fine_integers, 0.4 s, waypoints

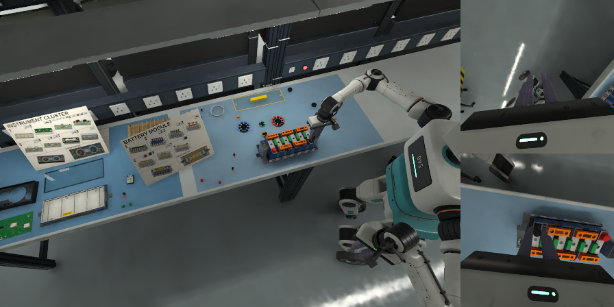R 476 -240 888, 1 1 -100, 88 47 1, 20. L 334 341 1064, 0 0 -100, 88 -48 0, 22. Base. Camera 732 549 2004, 13 -47 -87, -98 -21 -3
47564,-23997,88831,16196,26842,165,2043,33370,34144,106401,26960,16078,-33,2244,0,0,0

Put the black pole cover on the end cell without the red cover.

47583,-24011,86785,16193,26840,178,969,33370,34145,106401,26960,16078,-31,2244,7,9,2
